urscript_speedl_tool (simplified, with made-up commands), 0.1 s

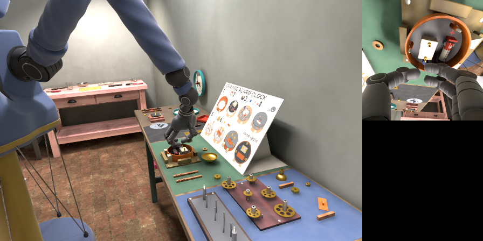R -30 432 973, -18 90 39, -91 0 -41, 7, tips 0 -16 159, 15 12 160, -15 14 160. Base. Camera 1281, -2 32 95, 100 6 0

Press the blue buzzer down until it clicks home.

speedl(in_tool([-0.041, -0.003, -0.065, 0.00, 0.00, 0.00]), a=5)
rq_move(229)
set_thumb([0.000, 0.000, 0.000])
set_index([0.000, 0.010, 0.001])
set_middle([0.000, 0.000, 0.000])
set_base([0.000, 0.000, 0.00])
